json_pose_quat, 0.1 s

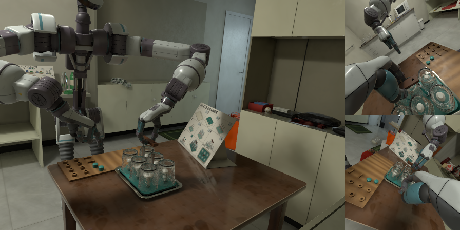R 567 -132 194, 0 -1 -100, -1 100 -1, 0, tips 44 96 117, 40 136 150, 7 50 80. L 577 152 196, 0 0 -100, -5 100 0, 19, tips 21 -38 153, 33 -78 154, 9 -78 154. Base. Camera 1494 -330 572, -81 53 -24, 53 85 7
{"right": {"position": [0.567, -0.132, 0.194], "rotation": [0.002, -0.007, 1.000, -0.004], "gripper": 0.000, "thumb": [0.044, 0.096, 0.117], "index": [0.040, 0.136, 0.150], "middle": [0.007, 0.050, 0.080]}, "left": {"position": [0.577, 0.152, 0.196], "rotation": [0.002, 0.024, -1.000, 0.001], "gripper": 0.019, "thumb": [0.021, -0.038, 0.153], "index": [0.033, -0.078, 0.154], "middle": [0.009, -0.078, 0.154]}, "base": [0.000, 0.000, 0.000]}

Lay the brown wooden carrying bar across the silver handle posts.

{"right": {"thumb": [0.044, 0.095, 0.117]}, "left": {"position": [0.576, 0.152, 0.194], "rotation": [0.003, 0.025, -1.000, 0.002], "gripper": 0.004, "thumb": [0.022, -0.049, 0.151], "index": [0.033, -0.072, 0.153], "middle": [0.009, -0.074, 0.153]}}
